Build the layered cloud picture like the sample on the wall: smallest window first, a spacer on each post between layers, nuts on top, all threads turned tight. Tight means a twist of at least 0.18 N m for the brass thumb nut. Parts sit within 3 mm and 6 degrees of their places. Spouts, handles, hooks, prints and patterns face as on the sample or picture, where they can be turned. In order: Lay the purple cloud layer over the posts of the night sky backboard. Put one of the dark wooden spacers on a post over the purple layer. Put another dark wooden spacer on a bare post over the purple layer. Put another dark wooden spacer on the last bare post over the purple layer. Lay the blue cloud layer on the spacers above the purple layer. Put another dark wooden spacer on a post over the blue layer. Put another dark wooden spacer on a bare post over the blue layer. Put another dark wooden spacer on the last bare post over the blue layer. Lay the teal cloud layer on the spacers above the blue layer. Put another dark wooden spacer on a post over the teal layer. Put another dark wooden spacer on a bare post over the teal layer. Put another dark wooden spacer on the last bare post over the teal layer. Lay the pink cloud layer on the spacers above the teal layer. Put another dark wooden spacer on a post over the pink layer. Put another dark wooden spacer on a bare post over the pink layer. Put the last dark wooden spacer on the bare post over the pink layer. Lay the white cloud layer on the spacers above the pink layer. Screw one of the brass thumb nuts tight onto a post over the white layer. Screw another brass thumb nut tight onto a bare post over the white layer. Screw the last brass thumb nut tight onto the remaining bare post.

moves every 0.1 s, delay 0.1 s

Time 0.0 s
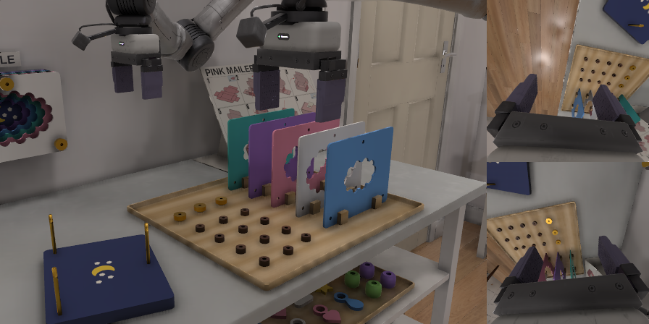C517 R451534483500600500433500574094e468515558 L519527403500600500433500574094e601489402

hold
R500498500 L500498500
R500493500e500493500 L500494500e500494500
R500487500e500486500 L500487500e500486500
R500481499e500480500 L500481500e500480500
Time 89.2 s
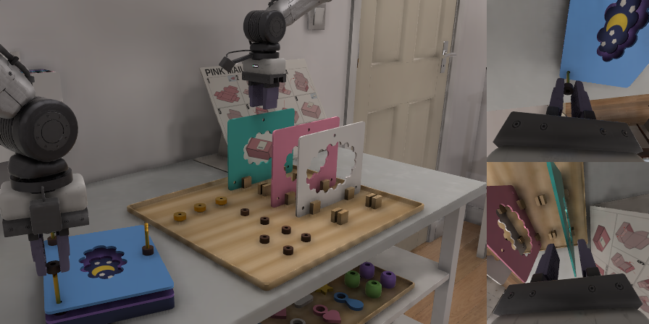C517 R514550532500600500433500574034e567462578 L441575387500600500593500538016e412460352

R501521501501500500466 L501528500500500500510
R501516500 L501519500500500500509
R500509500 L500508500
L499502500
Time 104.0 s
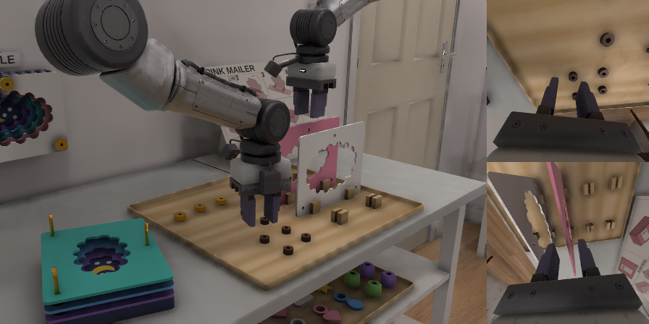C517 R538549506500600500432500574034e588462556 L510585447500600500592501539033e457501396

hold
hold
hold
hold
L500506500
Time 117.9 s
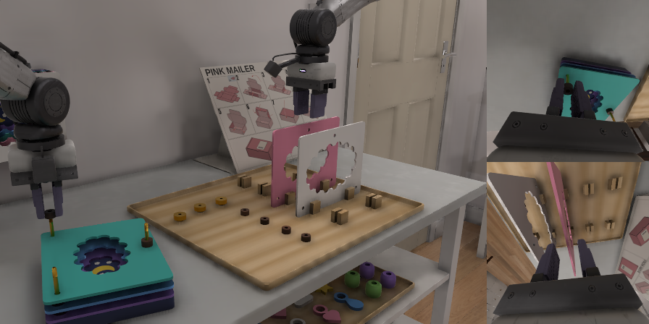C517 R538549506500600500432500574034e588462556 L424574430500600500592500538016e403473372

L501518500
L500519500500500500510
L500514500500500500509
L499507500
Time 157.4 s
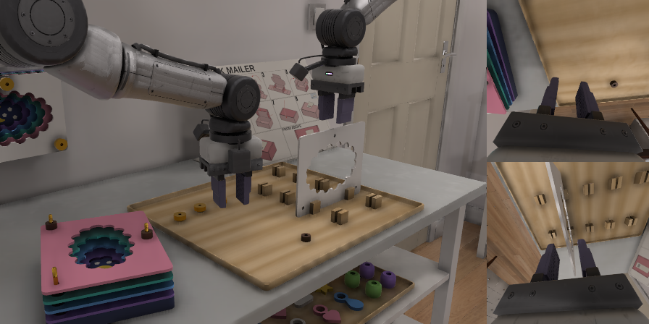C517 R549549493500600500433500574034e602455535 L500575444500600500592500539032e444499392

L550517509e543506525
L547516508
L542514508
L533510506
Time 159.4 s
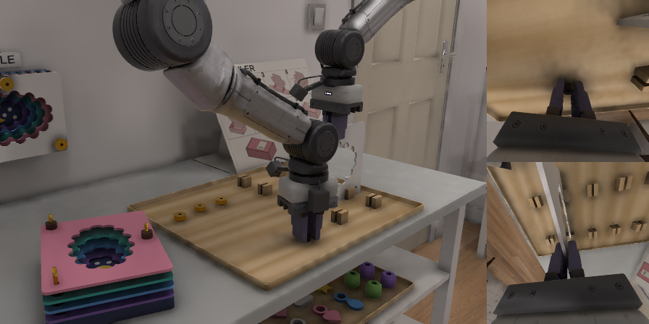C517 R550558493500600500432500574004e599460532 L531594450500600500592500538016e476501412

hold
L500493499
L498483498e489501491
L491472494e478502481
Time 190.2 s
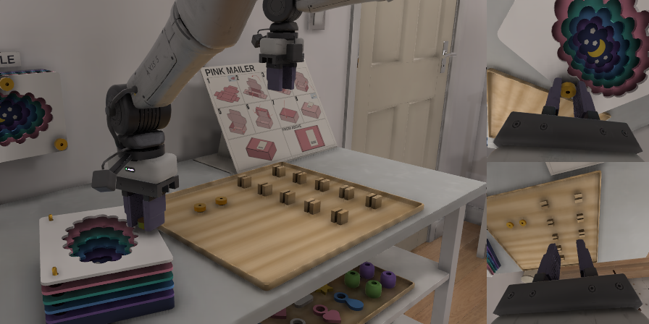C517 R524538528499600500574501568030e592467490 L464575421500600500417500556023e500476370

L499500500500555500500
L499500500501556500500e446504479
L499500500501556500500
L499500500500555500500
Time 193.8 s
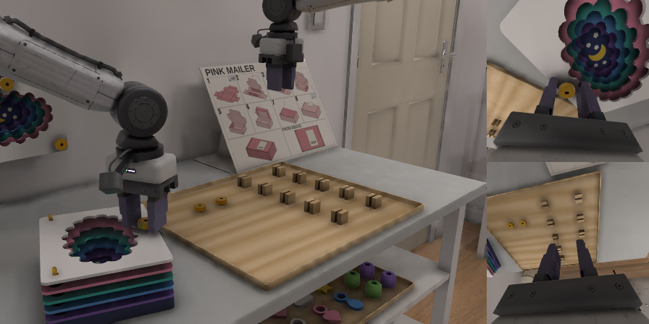C517 R524538528499600500574501568030e592467490 L464575421500600500403500525036e405483388

L500500500500447500500
L500500499500446500500
L500500499500446500500
L500500500500446500500
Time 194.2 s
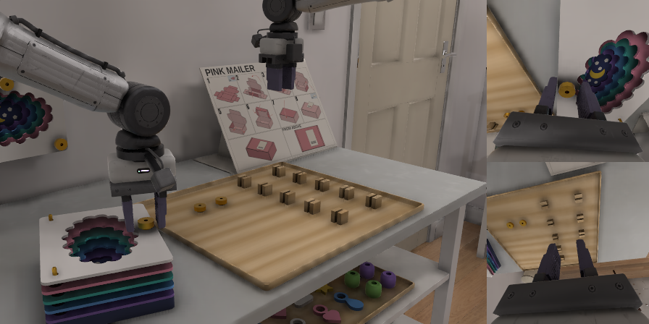C517 R524538528499600500574501568030e592467490 L464575421500600500408500460036e411483379

L500500500500445500500
L500500501500446500500
L500500500500446501500
L500500500500446501500
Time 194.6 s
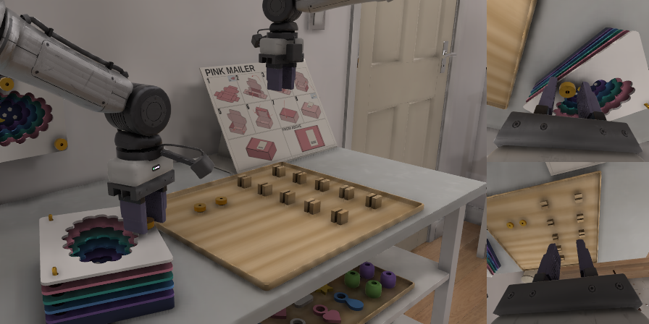C517 R524538528499600500574501568030e592467490 L464575421501600500463500407036e420482370

L501500499500446500500
L500500500500446500500
L500500500500446500500
L500500501500446501500
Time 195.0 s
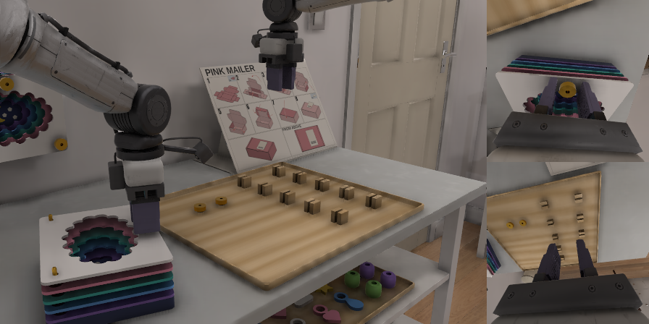C517 R524538528499600500574501568030e592467490 L464575421500600500539500408036e431481363

L500500501500446501500
L500500500500446500500
L501500500501446500500
L500500500500446500500
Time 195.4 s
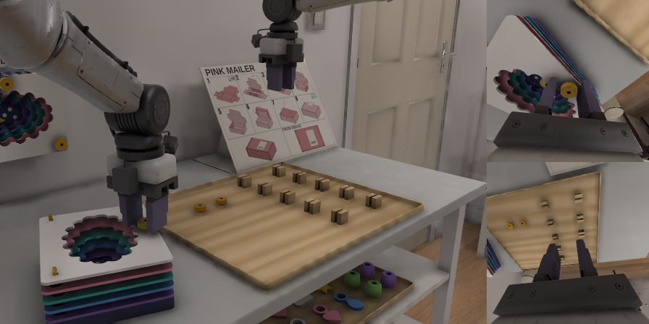C517 R524538528499600500574501568030e592467490 L464575421500600500593500463036e444480359

L501500500500446500500e535498495
L500500500500446500500
L500500500500446501500
L500500500500446500500
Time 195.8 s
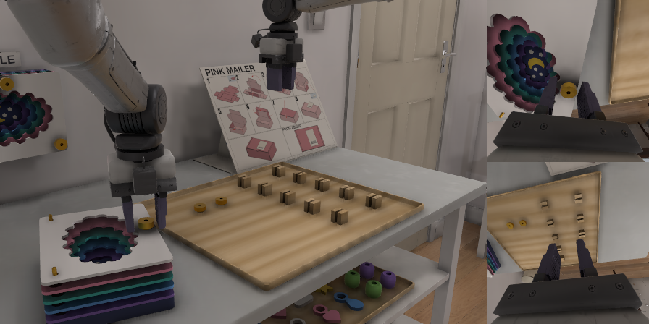C517 R524538528499600500574501568030e592467490 L464575421500600500588500548036e463479356

L501500501500446500500
L500500501500446500500
L500500500500446500500
L500500500500446500500e548495520
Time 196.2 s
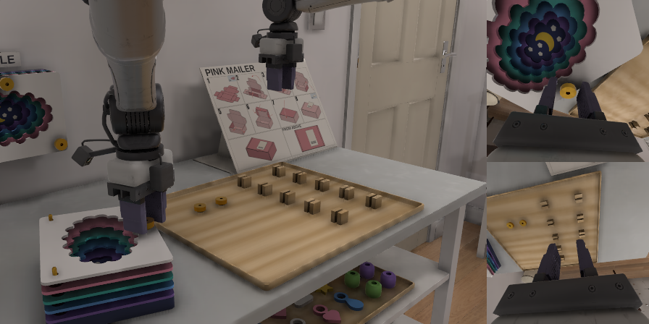C517 R524538528499600500574501568030e592467490 L464575421501600500537500593036e479478359

L500500500499446501500
L500500501499446501500
L501500501500446500500e545496535
L500500500500446500500
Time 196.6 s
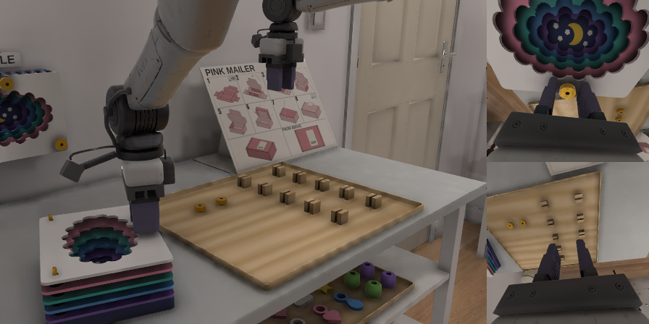C517 R524538528499600500574500568030e592467490 L464575421500600500451500587036e504475374

L499500500500447500500
L500500501500447501500e534496548
L500500500500446501500e522497535
L500500500500448500500e509499516
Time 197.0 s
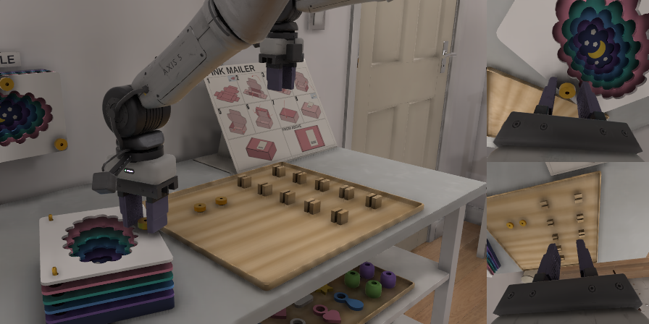C517 R524538528499600500574500568030e592467490 L464575421500600500404500527036e517474391

L499500499499458500500e503500506
L499500500499469500464e502500505
L500500501500484500500
hold
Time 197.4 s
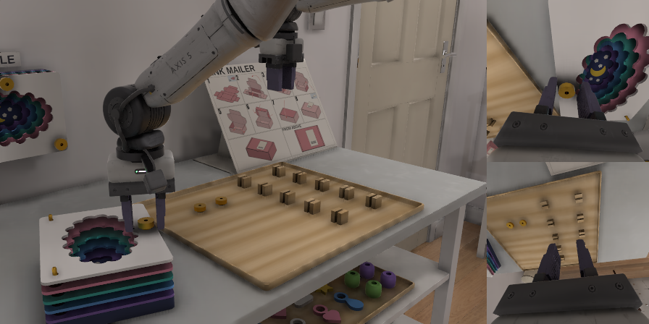C517 R524538528499600500574501568030e592467490 L464575421500600500403500476036e518474393

L500500500
hold
hold
hold
hold
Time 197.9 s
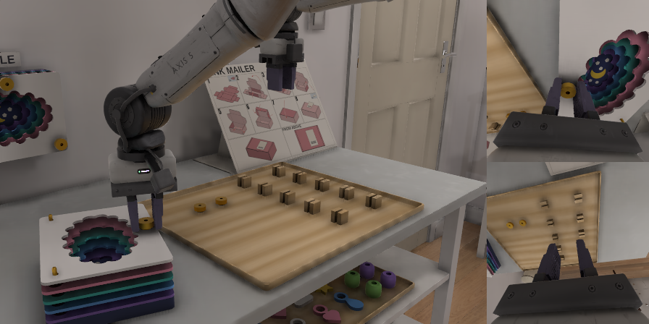C517 R524538528499600500574501568030e592467490 L464575421500600500404500471023e518474393

L499500500500512500500
L499500500500524500500e486502475
L499500500500538500500
L499500500500548500500e468504456
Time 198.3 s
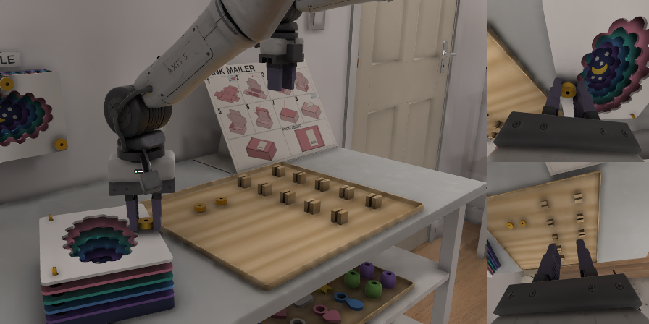C517 R524538528499600500574501568030e592467490 L464575421500600500400500502023e513474385

L499500500500554500500
L499500500500555500500e455504458
L499500500500555500500
L499500500500556500500
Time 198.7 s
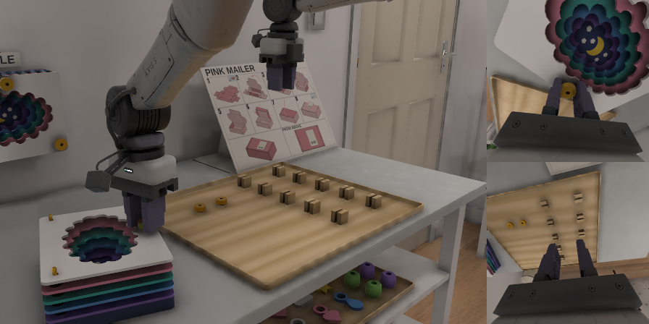C517 R524538528499600500574501568030e592467490 L464575421500600500423500564023e501476371

L499500500500556500500e448505472
L499500500500556500500
L499500500500555500500
L499500500500555500500
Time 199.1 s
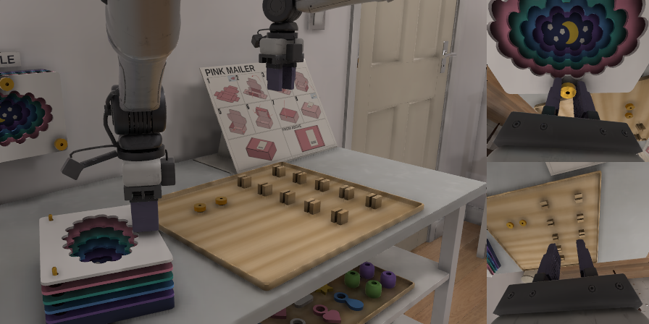C517 R524538528499600500574501568030e592467490 L464575421500600500491500600023e481478360

L499500500500555500500e448504493
L499500500500556500500
L499500500500556500500
L499500500500556500500
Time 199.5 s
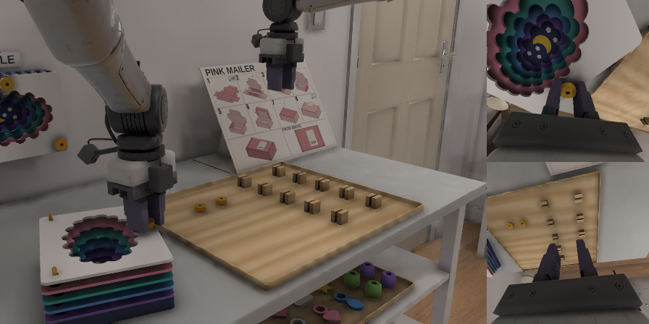C517 R524538528499600500574501568030e592467490 L464575421500600500564500577023e461479357

L499500500500555500500
L499500500500555500500
L499500500500555500500
L499500500500556500500
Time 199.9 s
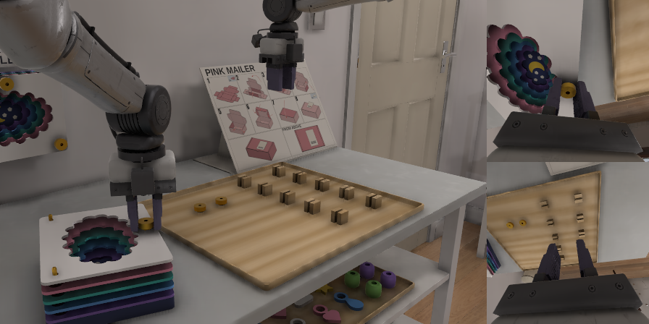C517 R524538528499600500574501568030e592467490 L464575421500600500600500509023e445481358

L499500500500556500500e466502513
L499500500500555500500
L499500500500555500500
L499500500500555500500
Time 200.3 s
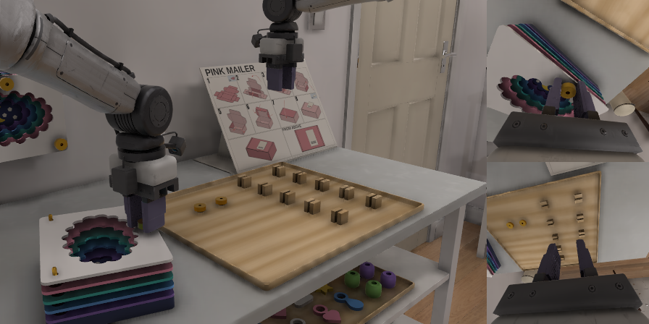C517 R524538528499600500574501568030e592467490 L464575421500600500577500436023e432482363

L499500500500556500500
L499500500500555500500
L499500500500555500500
L499500500500556500500e474502522
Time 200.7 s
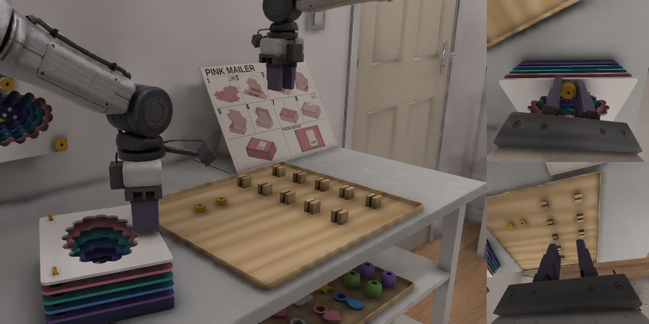C517 R524538528499600500574501568030e592467490 L464575421500600500510500400023e422482369

L499500500500555500500
L499500500500555500500
L499500500500556500500
L499500500500556500500
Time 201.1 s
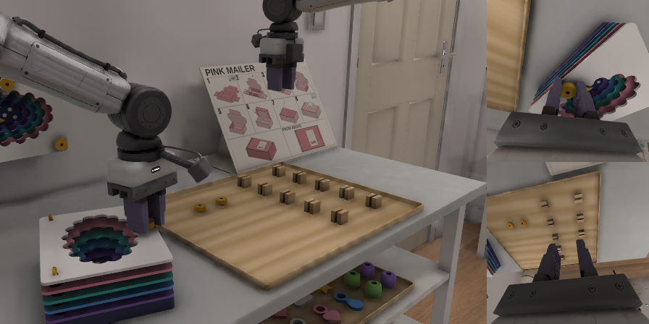C517 R524538528499600500574501568030e592467490 L464575421500600500436500423023e412483378

L499500500500556500500
L499500500500555500500e484500527
L499501500500555500500e491500517
L499501500500553500500e496500507
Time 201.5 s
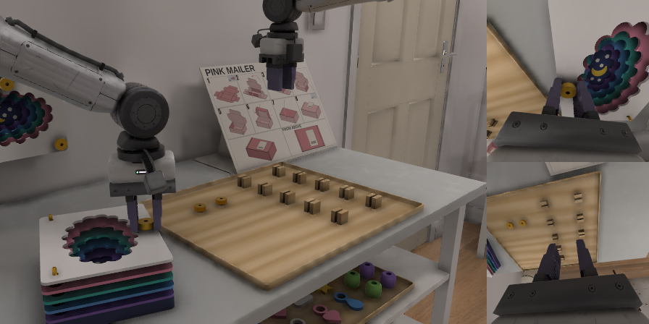C517 R524538528499600500574500568030e592467490 L464575421500600500400500491023e404483389

L499501500500544500500e498500504
L499500500500533500513
L499500500500517500500
L499500500500503500500
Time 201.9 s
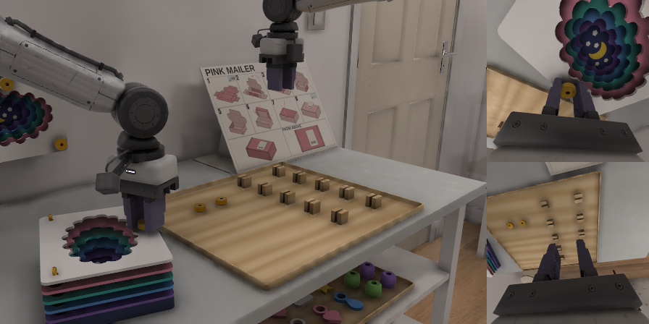C517 R524538528499600500574501568030e592467490 L464575421500600500411500546023e403483393

L499500500500488500500
L500500500500476500500
L501500499500463500500
L501500499500452500500
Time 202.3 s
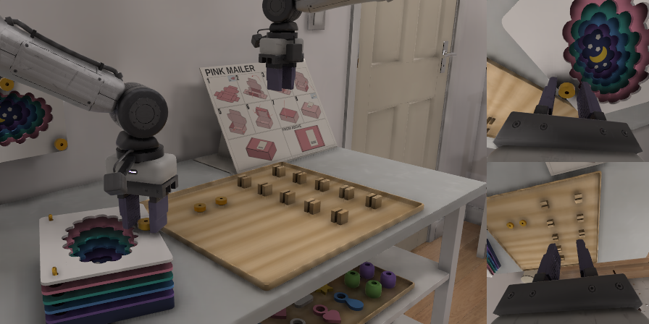C517 R524538528499600500574501568030e592467490 L464575421500600500403500526036e404483390

L500500499500447500500
L500500500500446500500
L500500500500445500500
L500500500500446501500
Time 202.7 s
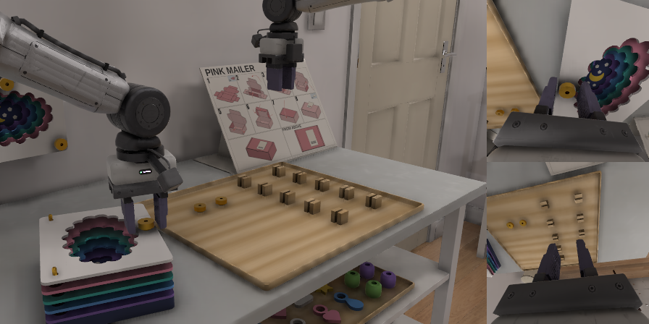C517 R524538528499600500574501568030e592467490 L464575421501600500412500452036e411483379

L500500500500446501500
L500500501500446500500
L500500500501446500500
L500500499500446500500
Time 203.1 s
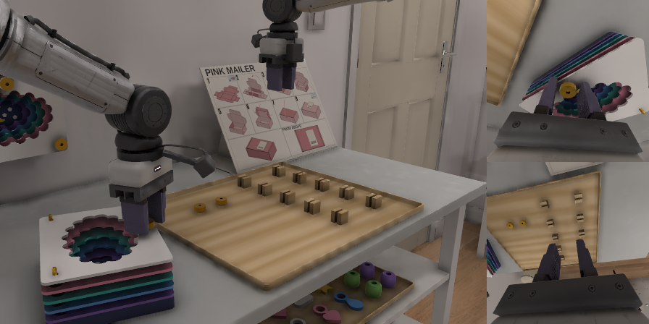C517 R524538528499600500574501568030e592467490 L464575421500600500472500404036e421482370

L500500499500446500500
L500500501500446500500
L501500501500446501500
L501500501500446500500
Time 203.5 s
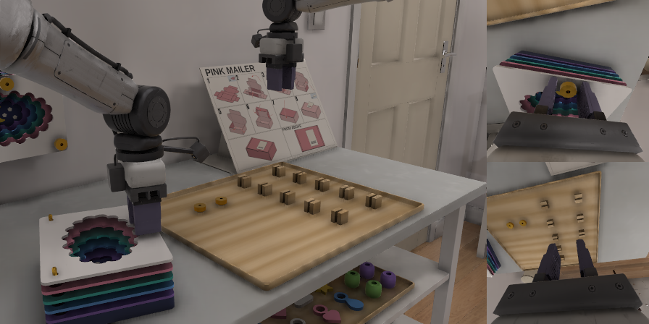C517 R524538528499600500574501568030e592467490 L464575421500600500548500412036e431481363

L500500500500445500500
L499500500500446500500
L500500500500446501500
L500500500500446501500
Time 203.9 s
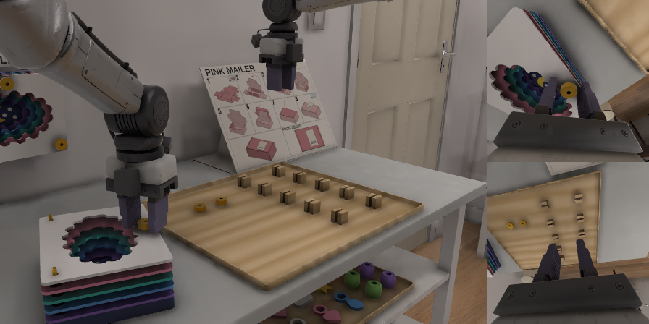C517 R524538528499600500574501568030e592467490 L464575421500600500596500472036e444481359

L501500500500446500500
L501500500500446500500e538497498
L500500500500446500500
L500500500500446500500
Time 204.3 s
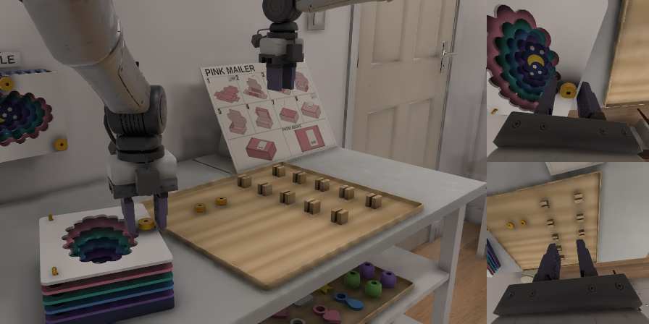C517 R524538528499600500574501568030e592467490 L464575421500600500582500557036e465479357

L500500500500447500500
L500500501500447500500
L500500501500446501500
L501500500500446501500
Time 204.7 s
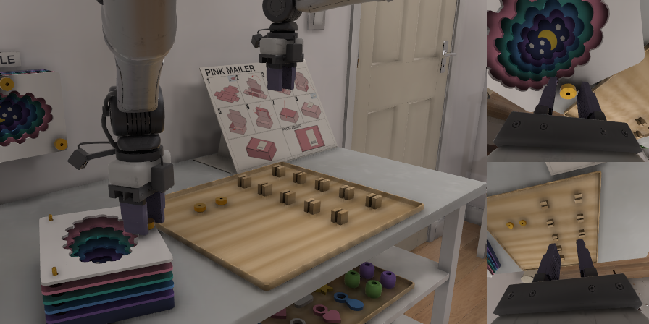C517 R524538528499600500574501568030e592467490 L464575421501600500528500596036e480478360

L501500500500446500500e548496526
L500500500500446500500
L499500500500446500500
L501500500500446500500e541496542
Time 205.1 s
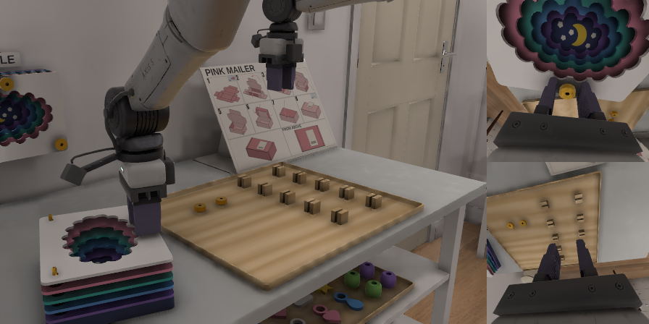C517 R523538528499600500574501568030e592467490 L464575421500600500451500587036e500476371

L500500501499447500500
L499500501499447501500e531497546
L500500501500447501500e520498534
L500500500500448500500e509499516
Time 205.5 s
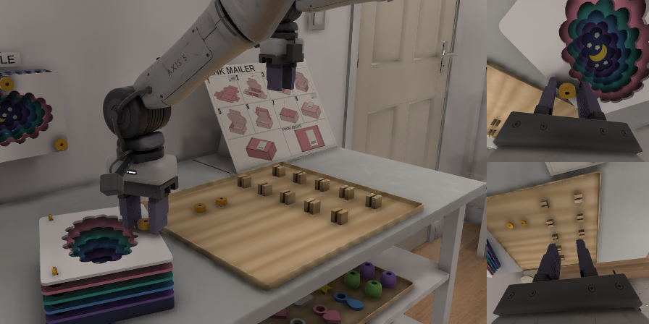C517 R524538528499600500574500568030e592467490 L464576421500600500404500527036e515474389

L499500499500457500500e502500504
L499500500500469500464e499500499
L500500500500484500500e498500497
L500500501500496500500
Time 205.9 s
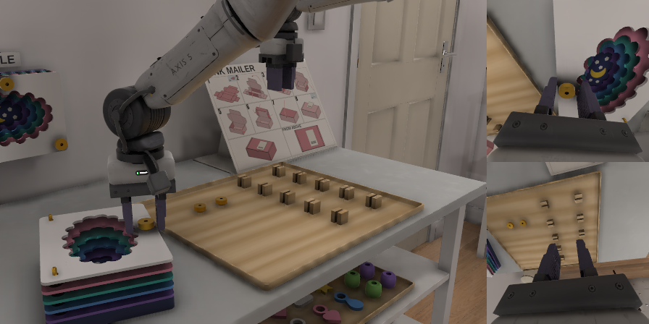C517 R524538528499600500574501568030e592467490 L464576421500600500404500472036e518474393

hold
hold
hold
hold
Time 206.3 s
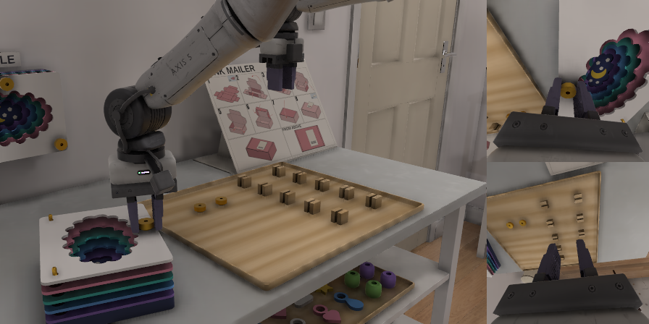C517 R524538528499600500574501568030e592467490 L464576421500600500404500472024e517474393

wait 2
L499500499500511500500
L499500499500525500500
L499500500500540500500e476503462
L499500500500550501500
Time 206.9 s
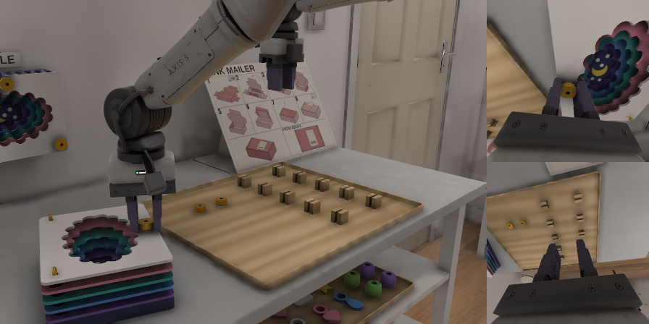C517 R524538528499600500574501568030e592467490 L464576421500600500400500494023e512475384

L499500500500556501500e458504454
L499500500500557500500
L499500500500557500500
L499500500500557500500e447505468
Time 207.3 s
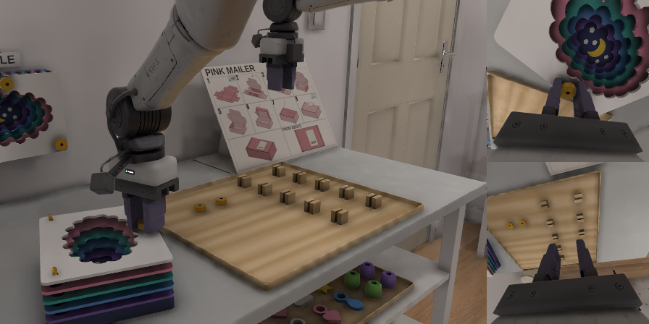C517 R524538528499600500574501568030e592467490 L465576421500600500419500559023e500476370

L499500500500558500500
L499500500500557500500
L499500500500557500500
L499500500500558500500e446504490
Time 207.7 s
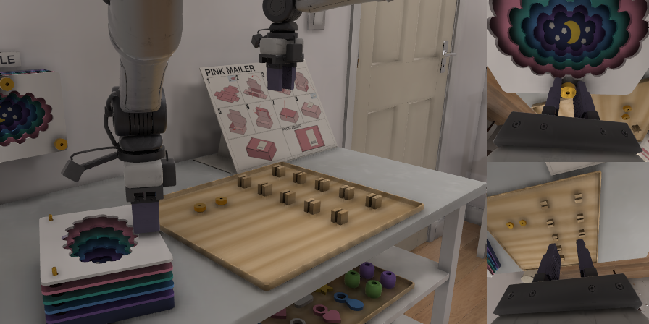C517 R524538528499600500574501568030e592467490 L465576421500600500487500599023e479478359

L499500500500558500500
L499500500500557500500
L499500500500557500500
L499500500500557500500
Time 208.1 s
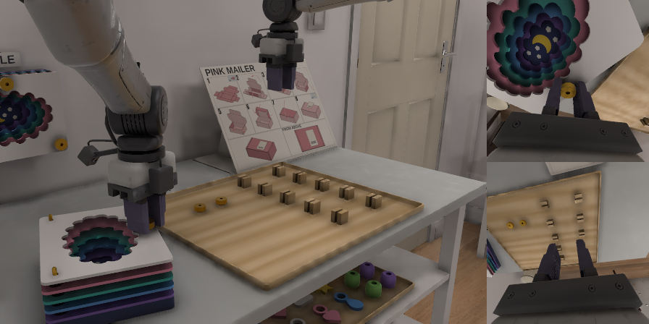C517 R524538528499600500574501568030e592467490 L464576421500600500571500571023e454480357

L499500500500557500500
L499500500500557500500e460503510
L499500500500558500500
L499500500500557500500
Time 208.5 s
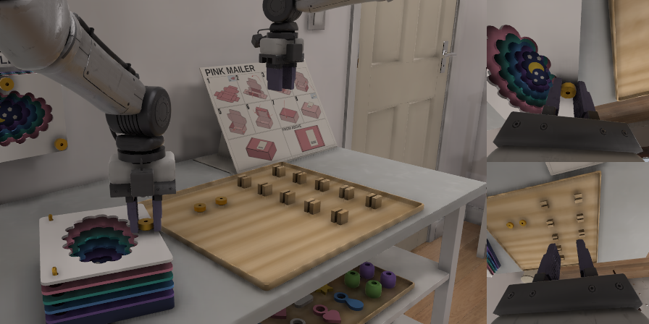C517 R524538528499600500574501568030e592467490 L464576421500600500600500507023e442481359

L499500500500557500500
L499500500500557500500
L499500500500557500500
L499500500500558500500
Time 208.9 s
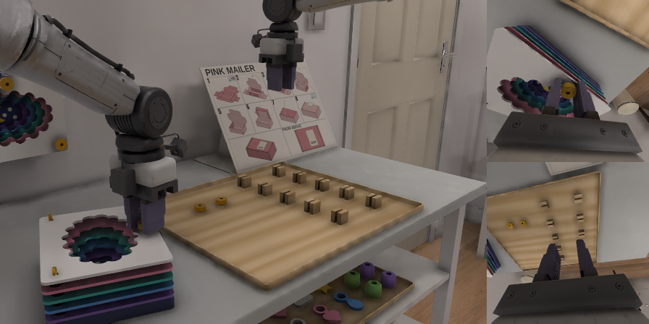C517 R524538528499600500574501568030e592467490 L464576421500600500574500433023e430482365

L500500500500558500500
L500500500500557500500e473502521
L500500500500557500500
L500500500500557500500
